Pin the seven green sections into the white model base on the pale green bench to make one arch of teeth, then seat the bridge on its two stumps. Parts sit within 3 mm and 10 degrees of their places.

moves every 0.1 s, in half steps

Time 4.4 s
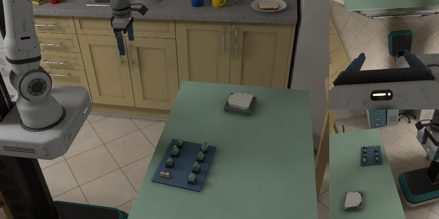C537 R452673584500600499479499402110e386569536

hold
B503500500
B512500500
B523500500
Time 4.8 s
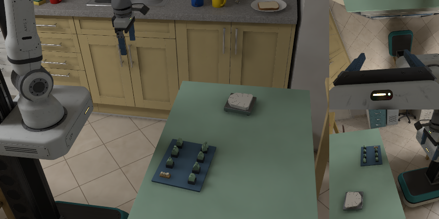C537 R454673583500600499479499402110e388569535

B532500500
B539500500
B544500500
B544500500
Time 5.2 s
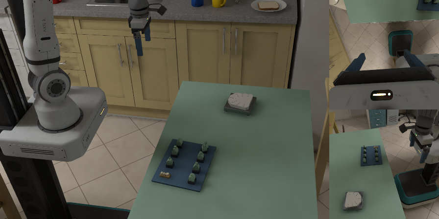C537 R471673579500600499479499402110e403569532

B541500500
B534500500
B524500500
B513500500
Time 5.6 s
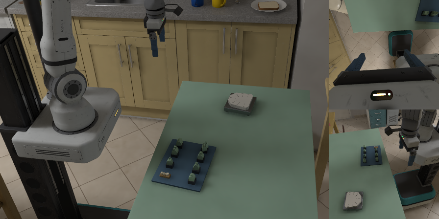C537 R483673577500600499479499402110e417569529

hold
hold
hold
hold
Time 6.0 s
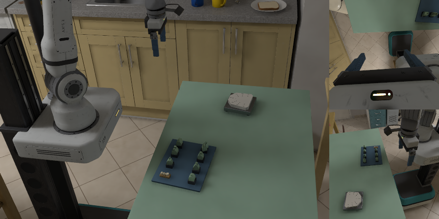C537 R484673577500600499479499402110e418569529

R507502488500494500460
R514506471500484500460
R524510453500470500460
R533514439500458500460
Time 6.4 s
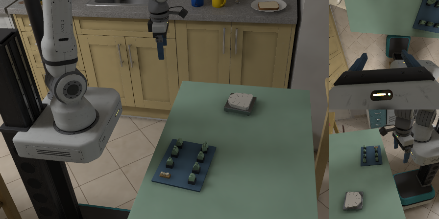C537 R487674570500600499494499400093e419569528

R540520422500450500460
R546526408499446498460
R552530398499444498460
R555534395499444498460
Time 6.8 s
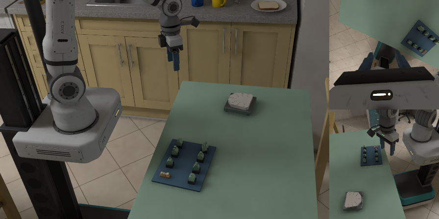C537 R497680551500600500532500405057e423569526

R557540394499444498467
R555544395499442498500
R554548397497442499500
R554552397497444499500
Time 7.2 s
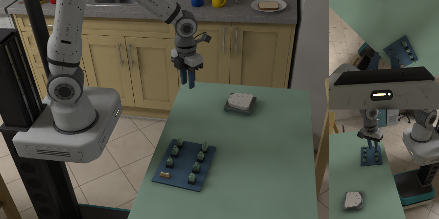C537 R508689530500600500567501426029e434572523

R552558401497444499500
R550564406499444498500
R543568419499448498500
R534568434499456498500
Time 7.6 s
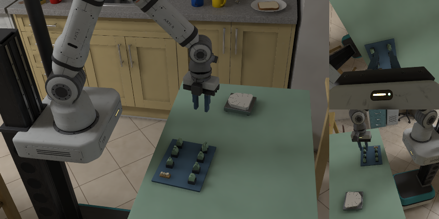C537 R518703511499600501590501457029e450578517

R524564453497470499500
R516558470497484499500
R508546485
R504532494499498498500
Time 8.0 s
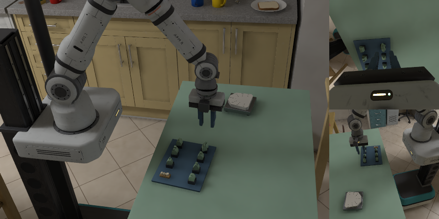C537 R521714506499600500594501467029e460584513

R501516497
hold
R500500500
hold
R497502499
R492516493
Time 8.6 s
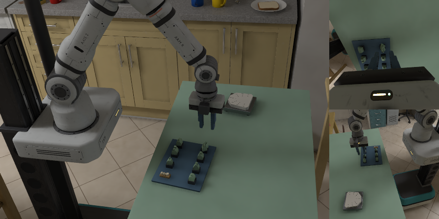C537 R521715506500600500594500467029e462585513

R487534487500502500500
R488550488
R489558492500502500500
R494550496
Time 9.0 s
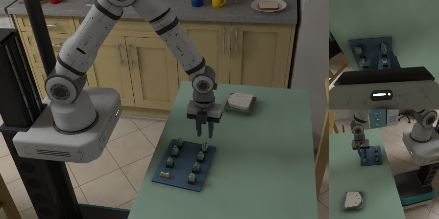C537 R519725503500600500594500466029e467589511

R496536497
R499518498
R500506500
hold
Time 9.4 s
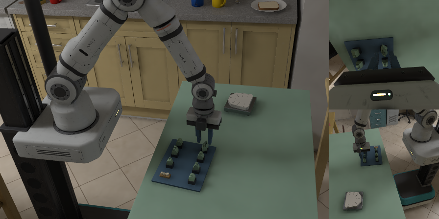C537 R518730503500600500594500466029e470591510

hold
R500516500
R500530500
R501536502
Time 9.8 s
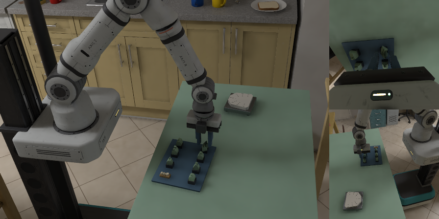C537 R518734503500600500594500466029e472593510

R501528502
R498516501
hold
hold
hold
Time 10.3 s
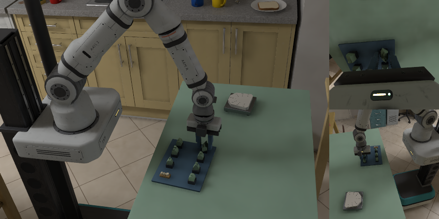C537 R518737503500600500594500466029e475596510

R500498500500500500471
hold
hold
hold
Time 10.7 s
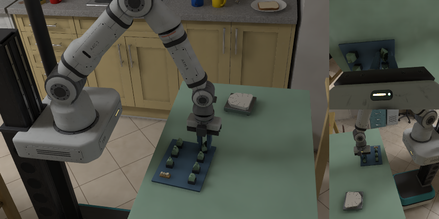C537 R518736503500600500594500466020e475595510

hold
hold
R500484500
R500464500
R504444507
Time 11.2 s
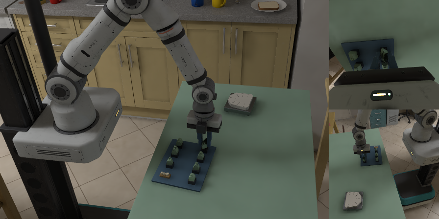C537 R518732503500600500594500466020e472593510

R509436518
R522442545
R536454574500502500500
R549474594
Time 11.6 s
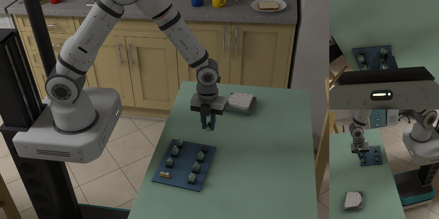C537 R524721514500600500594500465020e467588516

R555490602
R557500606
R555500607503502501500
R555500607
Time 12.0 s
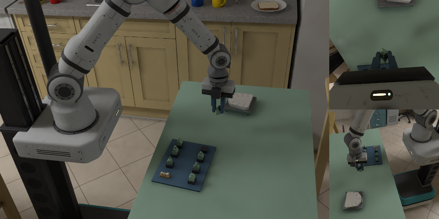C537 R535720536500600500593500464020e472593527

R554500605
R554500605500502500500
R552500601
R548500592
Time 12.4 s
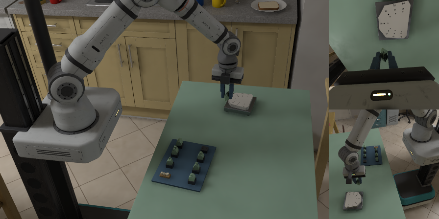C537 R546720558499600499593500463020e477600538

R542502582
R535502567
R529504555502502499500
R519508539
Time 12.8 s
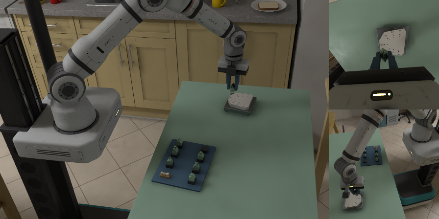C537 R553721571500600500593500462020e481607546

R511510523
R505506511
hold
R500500500
hold
